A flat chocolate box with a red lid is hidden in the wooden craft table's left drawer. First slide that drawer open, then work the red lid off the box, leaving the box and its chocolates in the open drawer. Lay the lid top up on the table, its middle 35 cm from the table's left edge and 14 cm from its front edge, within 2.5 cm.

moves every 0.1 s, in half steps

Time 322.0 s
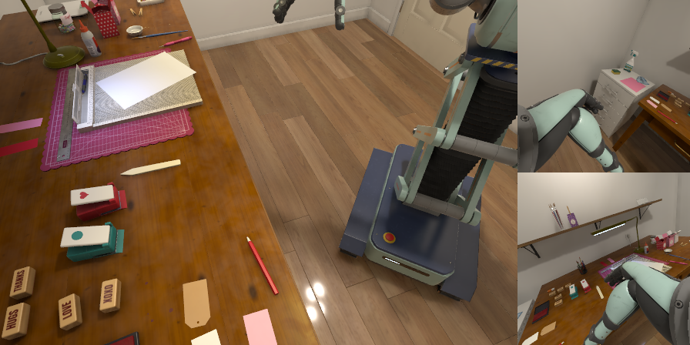C551 R518558392467563430408497540096t515488623i521606624m504606625r487607622e553530500 L638592322426565519516490598096t515512623i521394624m504394625r487393622e736616333

R500500504 L501498503
R488494503498498506500t500503501i500497501m500496500r500496500
R470490498494496513500t500507501i500493501m500493500r500493500 L501498503
R445492487493494521500t500510501i500490501m500490500r500490500
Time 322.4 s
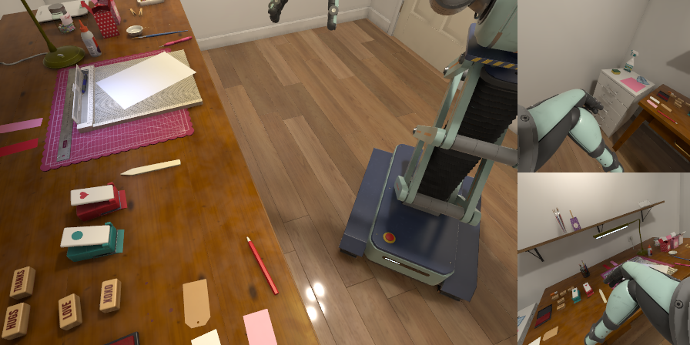C551 R514556391464559428408492538092t515493624i521600626m504601625r488601622e552532501 L638592322426565519516490598096t515512623i521394624m504394625r487393622e736616333

R420498474493492527500t500511500i500490500m500490500r500490500e459526463
R408512467495492531500t500510500i500490500m500489500r500490500e451534453
R406526466498494534500t500510500i500490500m500489500r500490500e444546448
R413542473502496536500t500511500i500490500m500489500r500489500e442560447
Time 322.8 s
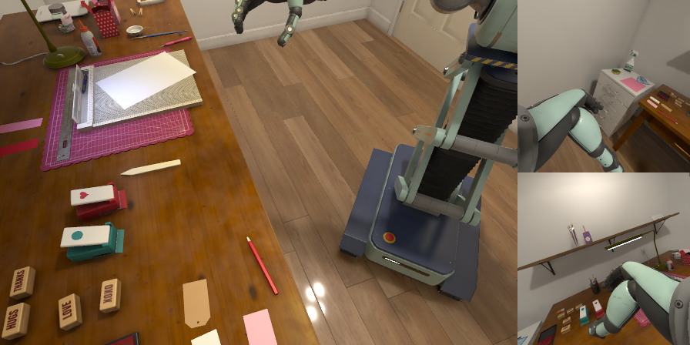C551 R494559383456549425410472534065t515506624i521586626m504587625r488588622e546538496 L638592322426565519516490598096t515512623i521394624m504394625r487393622e736616333

R422556484506500535500t500511500i500490500m500489500r500489500e443572449
R443566495513504536500t500511500i500489500m500489500r500489500e448580454
R466578507519506541500t500510500i500489500m500489500r500489500e456582457
R495582517523510543500t500509500i500495500m500495500r500495500e461590464
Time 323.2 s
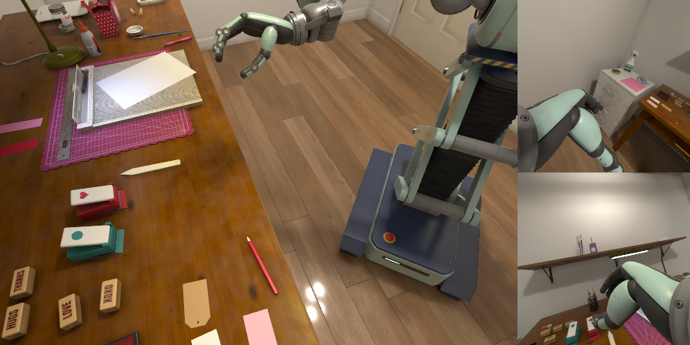C551 R482574382440543432423444532039t515520624i521573626m504573625r488574622e539547489 L638592322426565519516490598096t515512623i521394624m504394625r487393622e736616333

R517584527521514542500t500502500i500495500m500495500r500495500
R528584532516516538500t500503500
R533586534512518533500t500504499i500496499
R536590527509518530500t501514497i500491498m500496499
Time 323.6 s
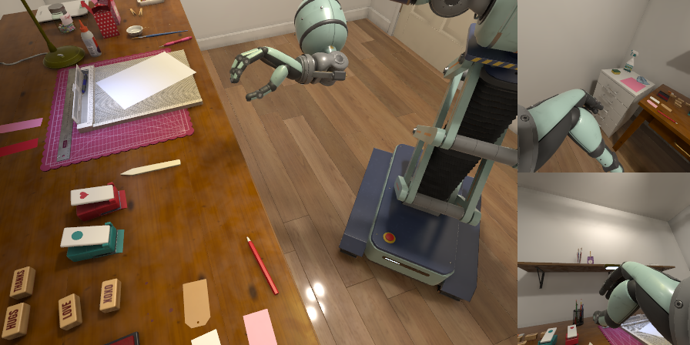C551 R487592387422532446445423533029t515525624i521568625m504570625r488570622e534565485 L638592322426565519516490598096t515512623i521394624m504394625r487393622e736616333

R543596516508518527500t500501500i500499500m500499500
R548596501508514523500t500497501i500503501m500501500
R554594486506510520500
R557588470509504519500
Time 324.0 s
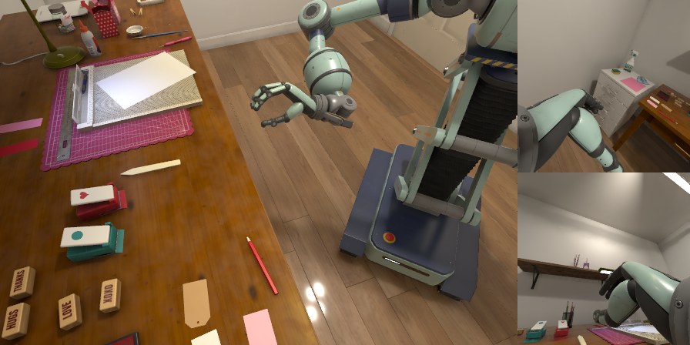C551 R497613386413522456462413532030t515525624i521569626m504570625r488570622e539601482 L638592322426565519516490598096t515512623i521394624m504394625r487393622e736616333

R554586456513502516500
R546578444515500515500t500499500
R542574433518500514500e537584424
R539570425521498511500e533568418
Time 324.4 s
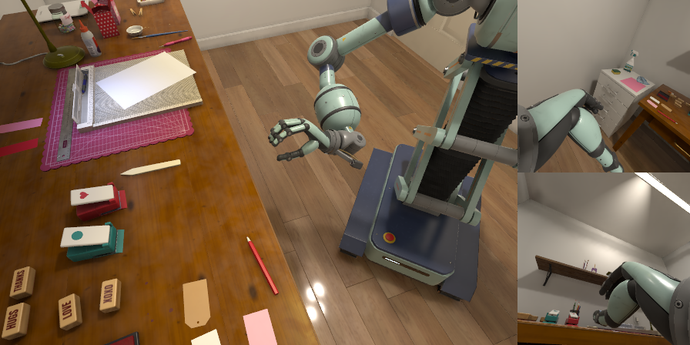C551 R507629373410517459472406521031t515524624i521570626m504570625r488570622e547622471 L638592322426565519516490598096t515512623i521394624m504394625r487393622e736616333

R536566422522498510500
R533564425524498506500
R529564434524498504500
R511566455523502501500
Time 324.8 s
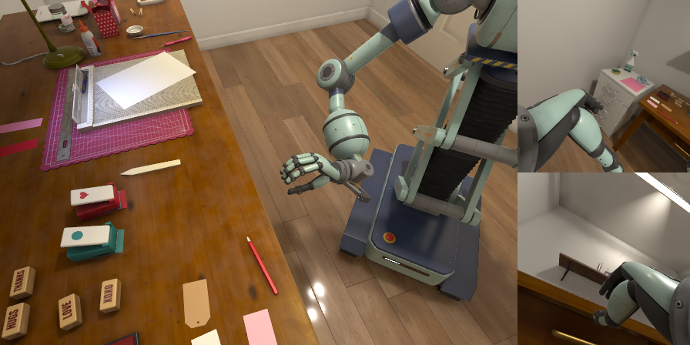C551 R513644357410520462477403504031t515524624i521570626m504570625r488570622e554632457 L638592322426565519516490598096t515512623i521394624m504394625r487393622e736616333

R487566479522504499500
R476558496520506498500
R477542503514504497500
R485524504510502498500
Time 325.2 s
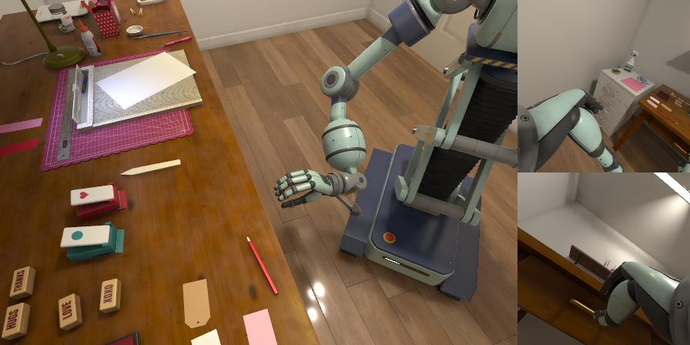C551 R508655356409525468476403493031t515524624i521570626m504570625r488570622e557635452 L638592322426565519516490598096t515512623i521394624m504394625r487393622e736616333

hold
R501500503
hold
hold
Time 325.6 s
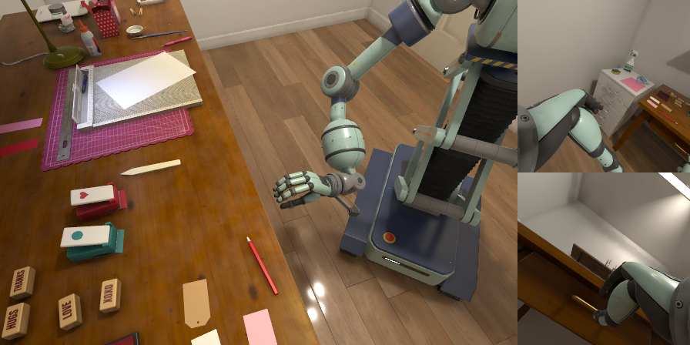C551 R508656356409526469475403491031t515524624i521570626m504570625r488570622e557635452 L638592322426565519516490598096t515512623i521394624m504394625r487393622e736616333

hold
hold
R500494504
hold
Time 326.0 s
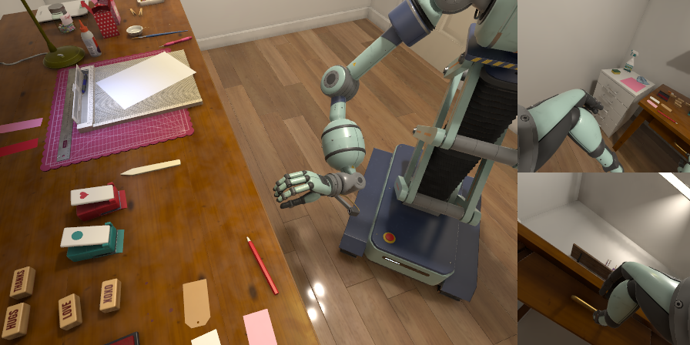C551 R508655356409526469475403491031t515524624i521570626m504570625r488570622e557635453 L638592322426565519516490598096t515512623i521394624m504394625r487393622e736616333

hold
R499498502i500499500r500499500
R486498496t500501500r500498500
R471498492t500508499i500495499m500498500r500498500
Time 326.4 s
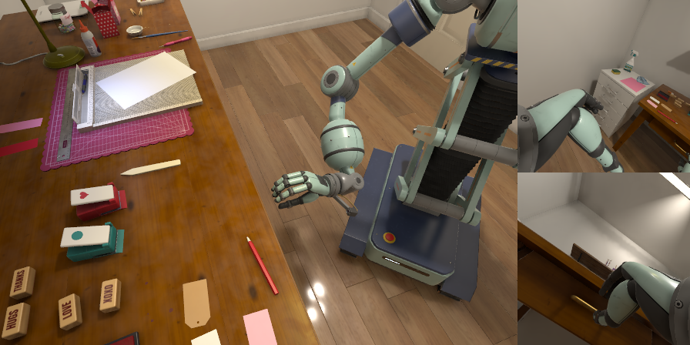C551 R506655355409526469475403491030t515524624i521569626m504570625r488569622e557635452 L638592322426565519516490598096t515512623i521394624m504394625r487393622e736616333

R459500489t500501500i500498500m500499500
R457502488t500504499i500497499m500499499e496494459
R462504488t500498500i500501500m500499500
R465506491
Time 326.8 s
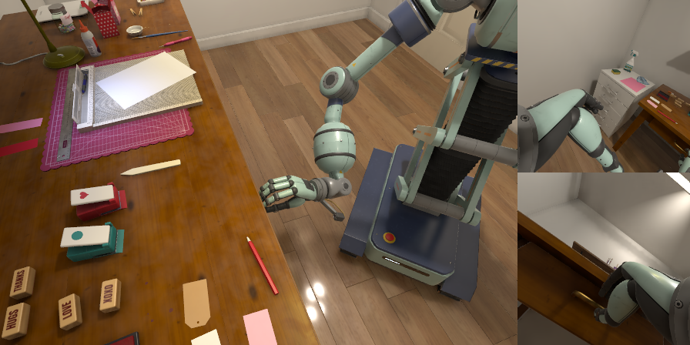C551 R498656353409526469476403492024t515528624i521566625m504568625r488568622e555633448 L638592322426565519516490598096t515512623i521394624m504394625r487393622e736616333

R473508493t500498501
R480504496
R490502498
hold
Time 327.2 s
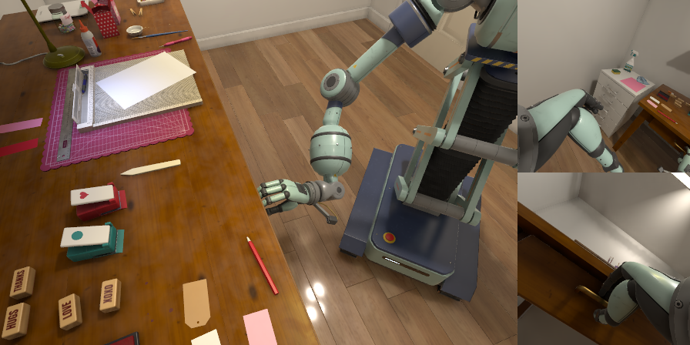C551 R493658351409526469475403491026t515526625i521567625m504568625r488568622e555633445 L638592322426565519516490598096t515512623i521394624m504394625r487393622e736616333

hold
Rt500503500i500499500m500499500r500498500
Rt500506500i500496500m500495500r500495500
Rr500495500
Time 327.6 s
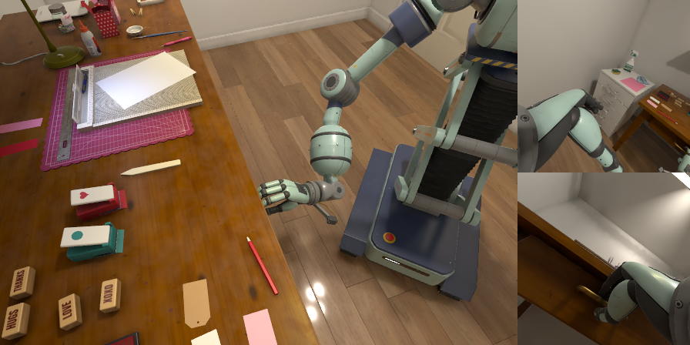C551 R493658351409526469475403491020t515530625i521565625m504565625r488565622e555633445 L638592322426565519516490598096t515512623i521394624m504394625r487393622e736616333

Rt500505500i500496500m500495500r500495500
Rt500505500i500496500m500495500r500495500
Rt500505500i500496500m500495500r500495500
Rt500505500i500496500m500495500r500495500
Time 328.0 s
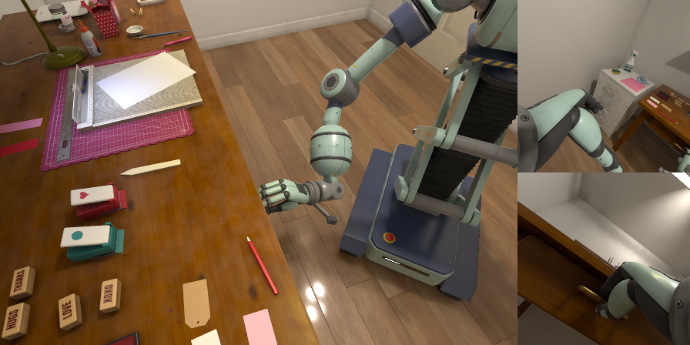C551 R493658351409526469475403491009t515536625i521560625m504559625r488559622e555633445 L638592322426565519516490598096t515512623i521394624m504394625r487393622e736616333

Rt500505500i500496500m500495500r500495500
Rt500500499i500496500m500495500r500495500
R501496503t500500499i500495500m500495500r500499500
Ri500495500m500495500
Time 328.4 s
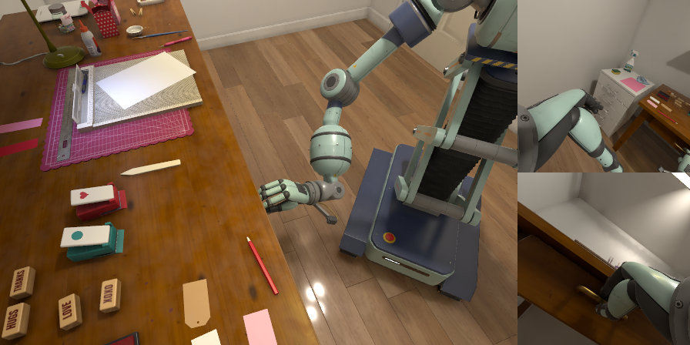C551 R493658351409526469475403491004t515536625i521555625m504554626r487556622e555633445 L638592322426565519516490598096t515512623i521394624m504394625r487393622e736616333

Ri500495500m500500499
Rt500508498i500497499m500498499r500498499
Rt502522492i499490495m500494497r500496498
Rt504533484i498483491m501490495r501495498
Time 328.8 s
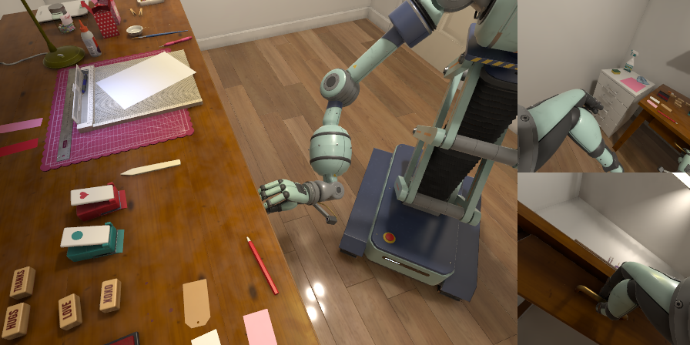C551 R493658351409526469475403491000t515538624i521553625m504552625r487555622e555633445 L638592322426565519516490598096t515512623i521394624m504394625r487393622e736616333

Rt504533482i498482490m501490494r501494498
Ri496482491m501490495
Rt503530484m500492496
Rt503529485i495482491r501494497
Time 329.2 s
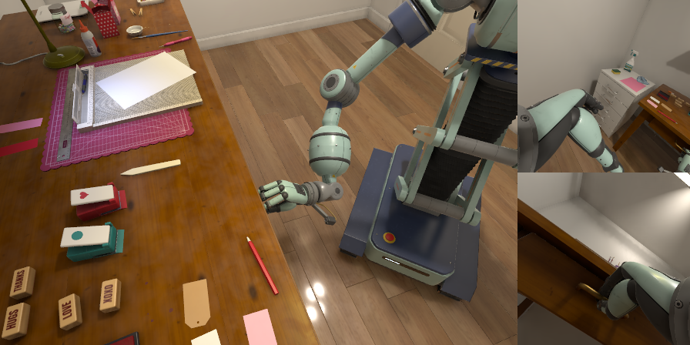C551 R492659351409526469475404491000t516542622i523552624m504549624r488554622e555633444 L638592321427565519516490598096t515512623i521394624m504394625r487393622e736616333

hold
hold
R518490508
R528490510
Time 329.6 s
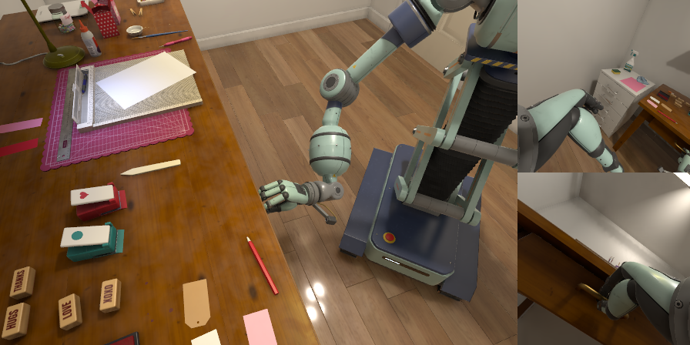C551 R493658351409527469475404491000t515542623i522552624m504549624r488554621e555633445 L638592321427565519516490598096t515512623i521394624m504394625r487393622e736616333

R543490516
R557490520
R568490523498500499500
R578490527500498496500
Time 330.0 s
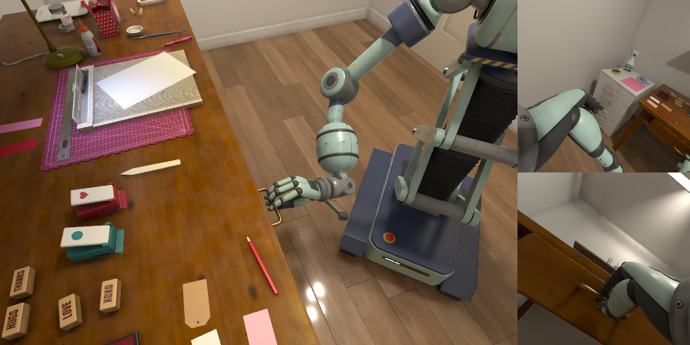C551 R503659355409528468474404491000t515541623i522552624m504549624r488554621e556634449 L638592321427565519516490598096t515512623i521394624m504394625r487393622e736616333

R585488530504494486500
R589488532508490477500
R591486531510486472500e491488546
R589488530511484470500t505529485i497481490
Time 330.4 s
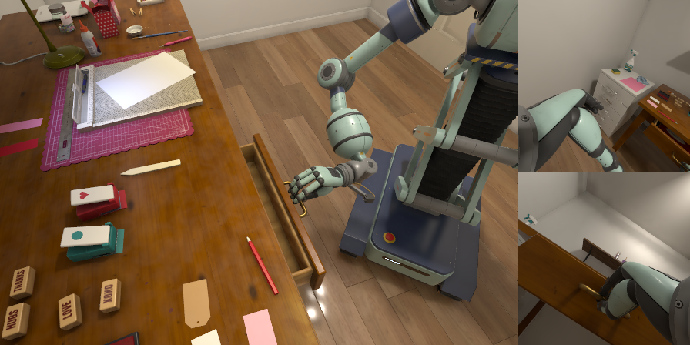C551 R519659360418545464459411482000t515541623i522552625m504548624r488552620e555633461 L638592321427565519516490598096t515512623i521394624m504394625r487393622e736616333

R589488530511484470500
R591488531512482468500i497480490m501494497r500498499
R591488531512482468500
R589488530511484470500
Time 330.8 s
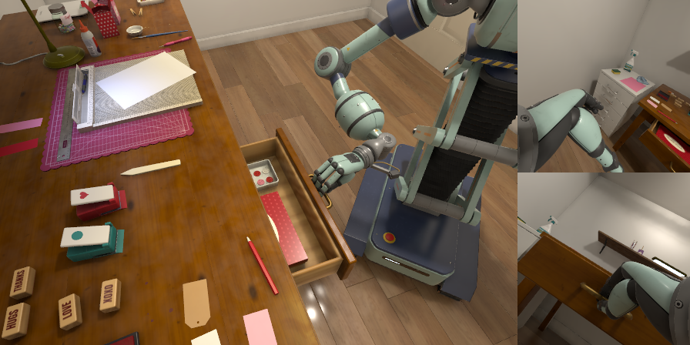C551 R536660366436565460443424469000t516542623i522553625m505547624r488550620e553629471 L638592322427565519516490598096t515512623i521394624m504394625r487393622e736616333

R587488527510486472500m500494496e496492514
R585488526509486474500e497494507
R581488524508486477500e501500507
R579490523506488481500e507508503
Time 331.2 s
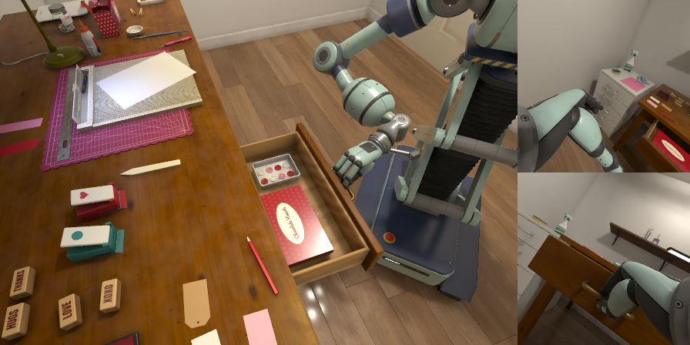C551 R551660371452578460433438459000t516543622i522553625m504546623r488550619e553627475 L638592322427565519516490598096t515512623i521394624m504394625r487393622e736616333

R574488521503492488500i497477489e512514498
R570488519501494492500
R564488519501494494500
R560490517
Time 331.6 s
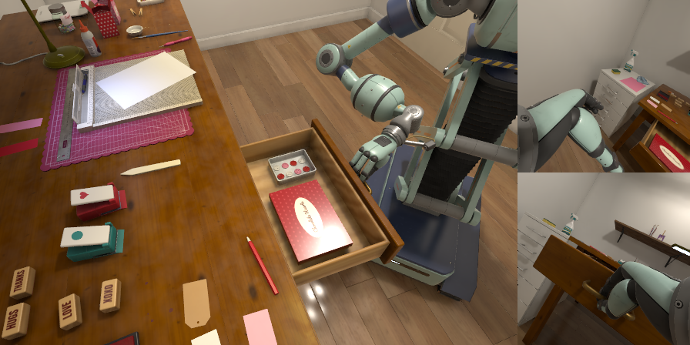C551 R563660375457581460431442456000t516543622i521554626m504546623r488550619e555629477 L638592322427565519516490598096t515512623i521394624m504394625r487393622e736616333

R553490514
R545488511501498498500t504527486i498476487m501494497
R535488509
R530488506
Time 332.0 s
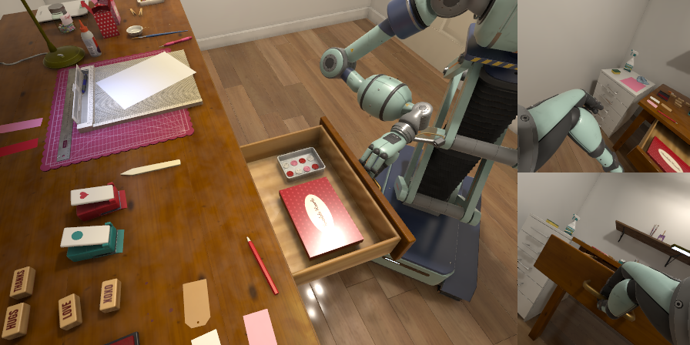C551 R569660377458582461431443456000t516543622i520554625m506547623r488550619e559632477 L638592321427565519516490598096t515512623i521394624m504394625r487393622e736616333

Rt504530484i499479490
hold
R520488504
hold
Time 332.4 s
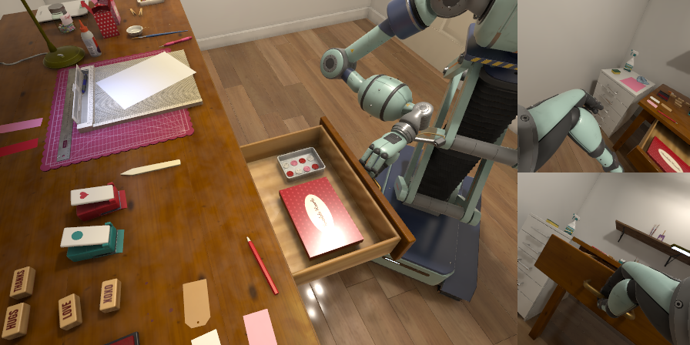C551 R569661377458582461431443456000t516545622i521556626m506548624r488550619e560633477 L638592321427565519516490598096t515512623i521394624m504394625r487393622e736616333

Rt502522489i499482492m499494496
R513488501t501507497i500493498m499498499
R509490500t500499500i500499500m500499500
Ri499500500m501500500r500501500
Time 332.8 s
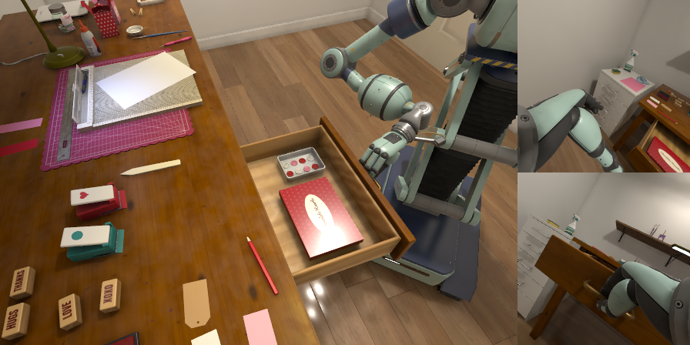C551 R569660377458582461431443455000t517543623i521558627m506549625r488550619e559632477 L638592322426565519516490598096t515512623i521394624m504394625r487393622e736616333

R508494501m500499499
R510496502i500498499m500500499
Rt499499500i500500499m500501499r500503500
R509496504t499494500i500503498m501507499r500507501
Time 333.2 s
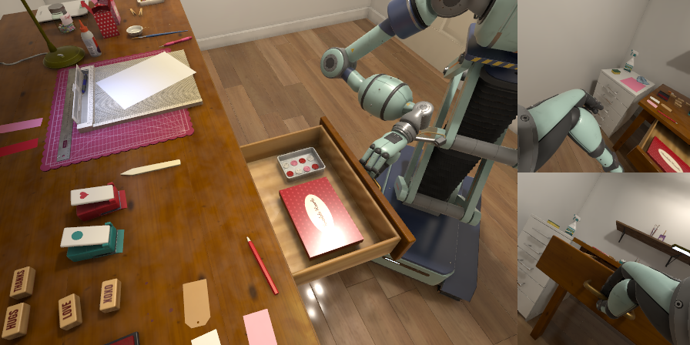C551 R570660377459582461431443455000t517542623i521561627m507552625r488552619e559633477 L638592322427565519516490598096t515512623i521394624m504394625r487393622e736616333

Rt498489501i500506498m500510499r500510501
R507496503t499486501i500508497m499515499r500510501
Rt499487501i500509498m497516499r499511501
Ri500508499m497514500r499509501
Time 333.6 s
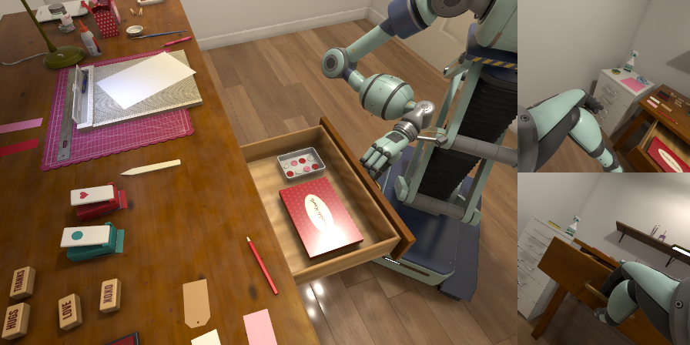C551 R571660377459582460431443455029t515527624i521571624m505570624r488566621e560633478 L638592322426565519516490598096t515512623i521394624m504394625r487393622e736616333

Ri500502501m498504501
Ri500498502m499499502r500503500
hold
R499496502m500498501r500501500 L501494503
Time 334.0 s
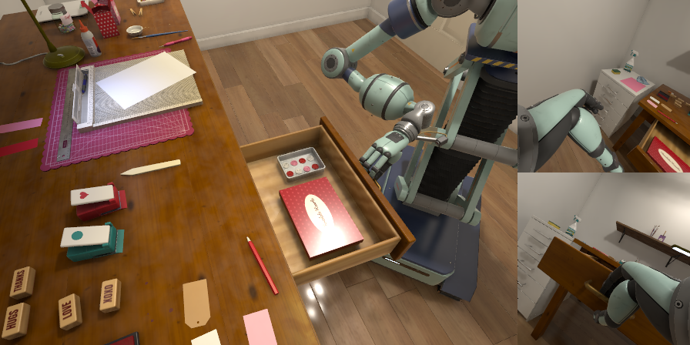C551 R571660377459582460431443455031t515524624i521571626m504571626r488570621e560633478 L638592322426565519516490598096t515512623i521394624m504394625r487393622e736616333

R500484500e495486487 L501482503e496488500
R500466500e495468487 L501464503e496470500
R499452502e498458490 L501450503e496456500
R501446503e500458491 L500446504e493454497
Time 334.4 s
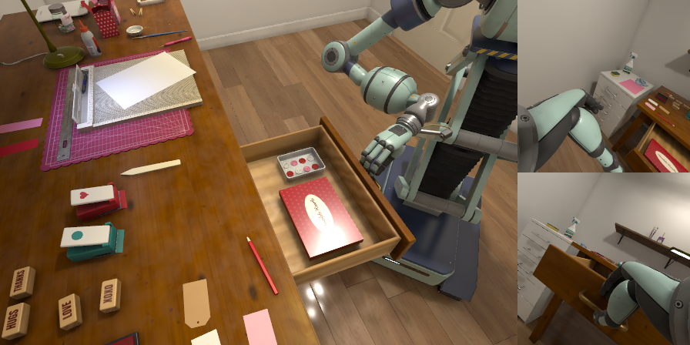C551 R570652377458582460431443455031t515524624i521570626m504570626r488569621e559627477 L638584322426565519516490598096t515512623i521394624m504394625r487393622e736610332

R501450503r500503501e498460490 L501450503e494456498
R501456503e498462488 L499454502e496460500
R501462503r500500501e500462489 L501460503e497464503
R501462503r500499500e502462490 L501462503e498466504
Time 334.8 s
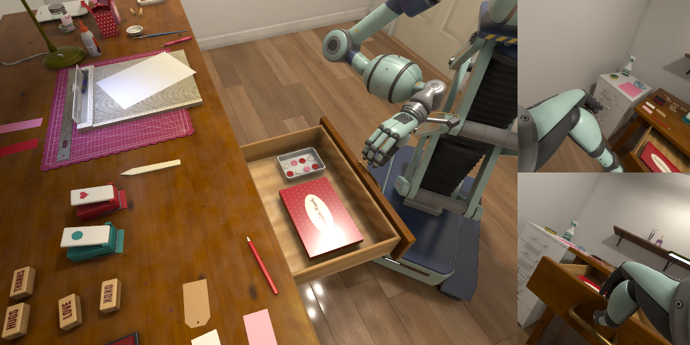C551 R570644377459582460431443455031t515524624i521570626m504570626r488571622e559618477 L638575321426565519516490598096t515512623i521394624m504394625r487393622e735601332

R501472503e502466490 L501472503e503472508
hold
hold
hold
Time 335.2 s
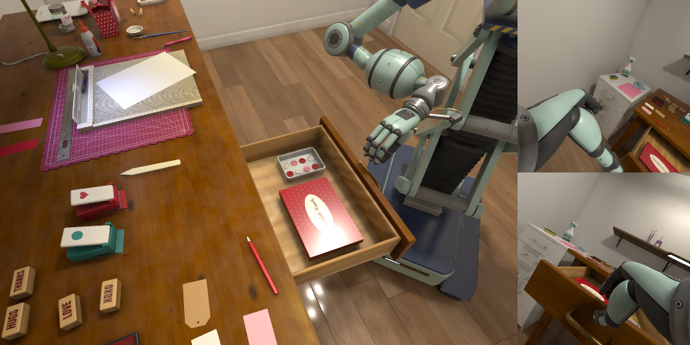C551 R570641377459582460431443455031t515524624i521570626m504570626r488570622e559613477 L638572322427565519516490598096t515512623i521394624m504394625r487393622e736597333

L501494503
hold
Ri500501500
Rt517507500i501514500m500507501r500502500
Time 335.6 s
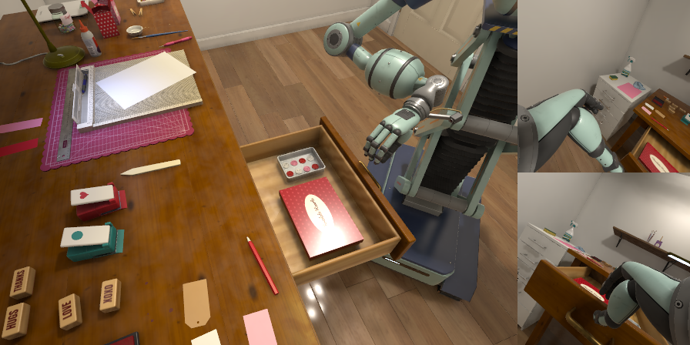C551 R570640377459582460431443455031t516524624i521571626m504570626r488570622e559613477 L638572322426565519516490598096t515512623i521394624m504394625r487393622e736597333

Rt542527491i502537496m500522504r499516502
Rt550546476i504555485m500555496r498537499 L501498503
Rt532559460i505555473m500568481r496555488
Rt501556457i503532479m501555474r496551479
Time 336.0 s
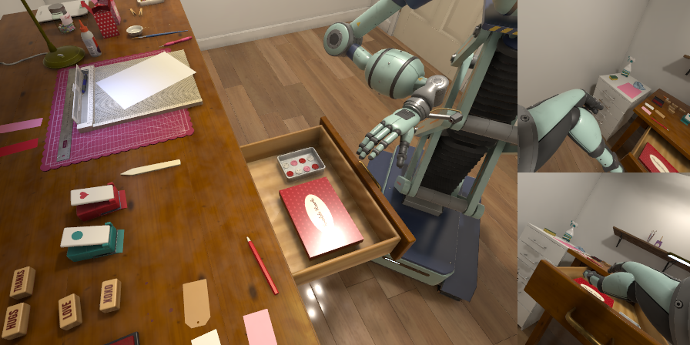C551 R570640377459582460431443455042t572578594i526634607m504635618r484619617e559613477 L638572322426565519516490598096t515512623i521394624m504394625r487393622e736597333

Rt488535472i502514488r498531482
Rt494513488i500502497
Rt496503499i499491507m500497502r500502498
Rt500499501i498469513m500477514r501489507
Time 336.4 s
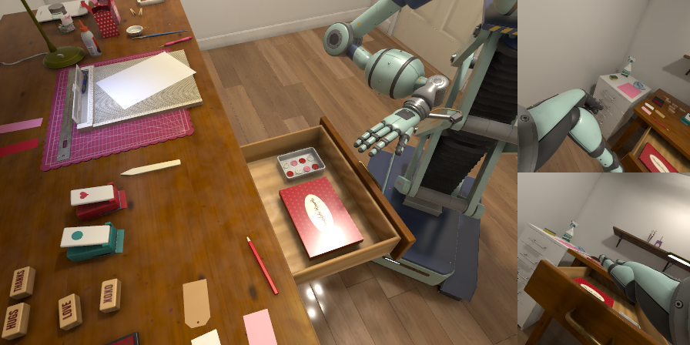C551 R570640377459582460431443455024t561601575i526634606m505648607r483638604e559613477 L638572322426565519516490598096t515512623i521394624m504394625r487393622e736597333

Rt501496504i497451507m500452514r502466512
Rt502496504i498454496m500444502r503449505
Rt504496503i499475493m500462495r503457496
Rr502475491
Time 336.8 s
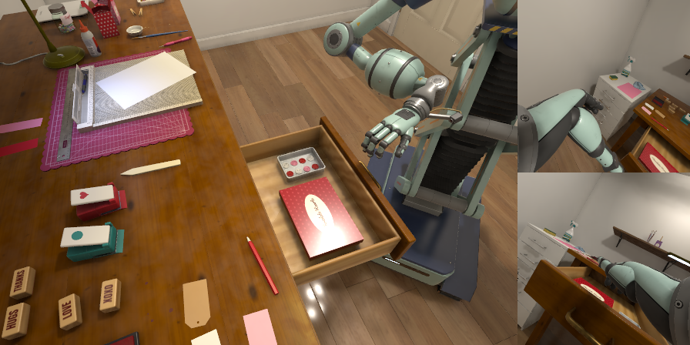C551 R570640377459582460431443455000t564597579i523583607m505589614r487584610e559613477 L638572322426565519516490598096t515512623i521394624m504394625r487393622e736597333

Rt501498501i500497498m500494497
hold
R498498499i500497498m500496498r500498499
R482498490502502496500
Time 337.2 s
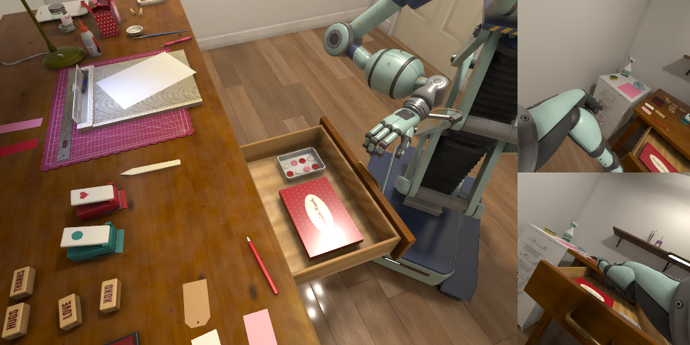C551 R570640377459582460431443455000t564596580i523580605m505584612r487579606e559613477 L638572322426565519516490598096t515512623i521394624m504394625r487393622e736597333

R462498481505504493500i500494496m500493495r500494495
R438496467509508489500m500493495r500494495
R419496456512510483500
R410496450512512481500i500500501m500500501r500499501e468482447
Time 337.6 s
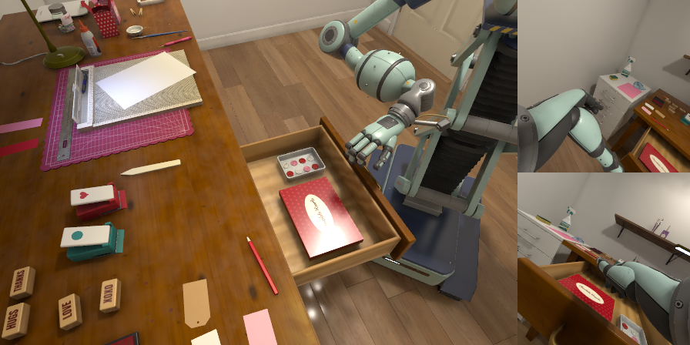C551 R556640369465588469423454456000t564595580i523574601m505576606r487572601e555610473 L638572322426565519516490598096t515512623i521394624m504394625r487393622e736597333

R410502450515512480500e472486440
R414514447516512479500i500500501e483496434
R419526445516512479500e494506428
R420530444516514479500e499508417
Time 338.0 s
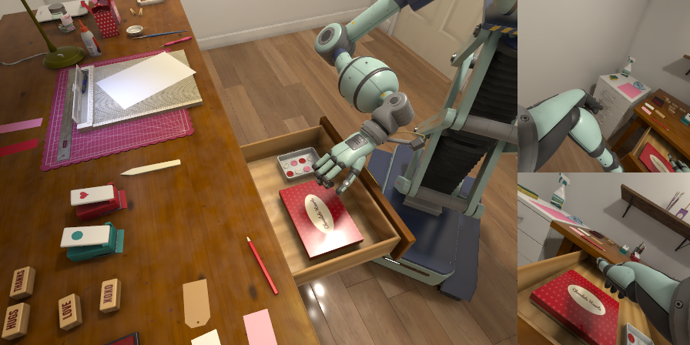C551 R538644357477596482413472459000t564595580i523575602m505578608r487572603e550608462 L638572322426565519516490598096t515512623i521394624m504394625r487393622e736597333

R423534445517514477500
R426538449516514479500
R430538455513512480500
R440542468511510485500
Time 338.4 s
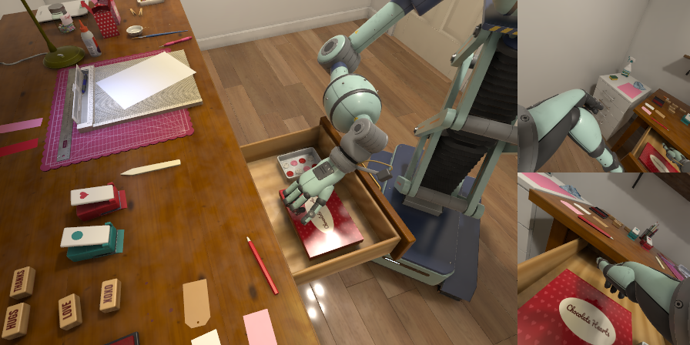C551 R523653347493600495407491466000t564595580i523575602m505578608r487572603e551609446 L638572321426565519516490598096t515512623i521394624m504394625r487393622e736597333

R452542479507506490500
R470536489504504495500
R480522496
R491510500500500500500
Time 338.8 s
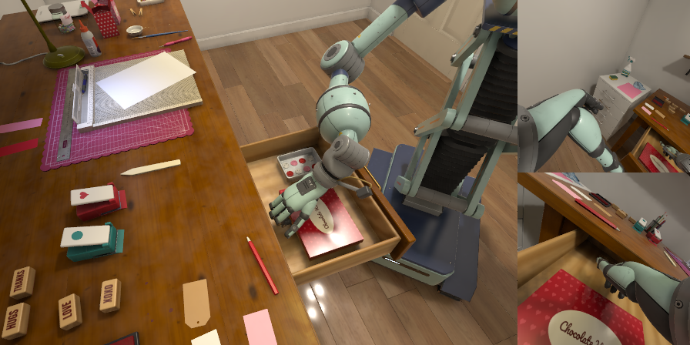C551 R516660344496600498405496468000t564595580i523575602m505578608r487572603e552609439 L638572322426565519516490598096t515512623i521394624m504394625r487393622e736597333

R497502503500500500500
hold
hold
R504500502
R504504502
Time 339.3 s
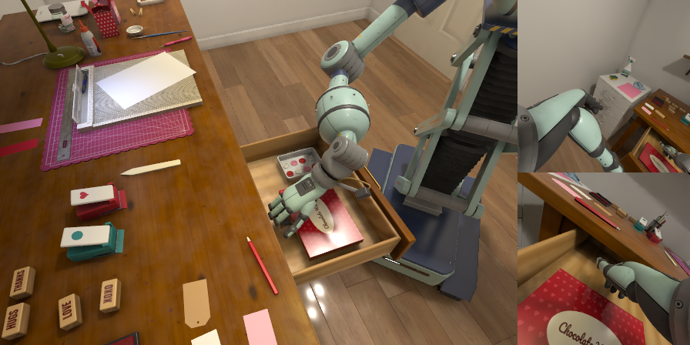C551 R516660344496600498405496468000t564595580i523575602m505578608r487572603e552609439 L638572322426565519516490598096t515512623i521394624m504394625r487393622e736597333

R501508503
R501508503
R501508503
R502508501
